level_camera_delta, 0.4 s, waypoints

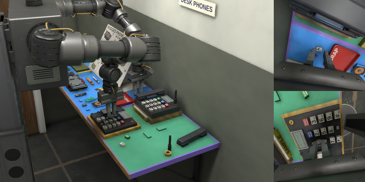R -121 832 1400, 0 100 0, -88 0 -47, 14. L 3 839 1646, 0 100 0, -80 0 -60, 28. Base. Camera 881, 0 45 89, 100 0 0

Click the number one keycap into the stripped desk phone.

R500509500500500500486 L500500500 B500500500
